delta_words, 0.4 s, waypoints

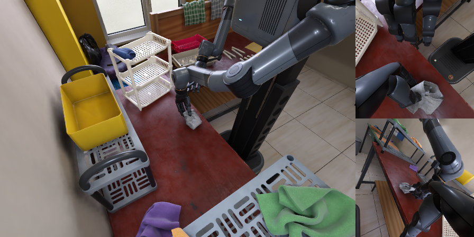R 104 642 807, -9 97 -24, -37 -26 -89, 96, tips 17 -13 122, 29 107 123, 6 107 125, -18 107 121. L 39 700 651, 31 72 -62, 31 -70 -65, 7, tips 16 -30 124, 24 -53 126, 6 -54 125, -13 -48 121. Base. Camera 743, -2 75 66, 100 3 0

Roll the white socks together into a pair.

R near 1 tipaway 0t500500500i500500500m500500500r500500500 L left 3 away 6 tipaway 15 tipleft 7 open 45t501520500i503472499m500475500r497471501 B500500500
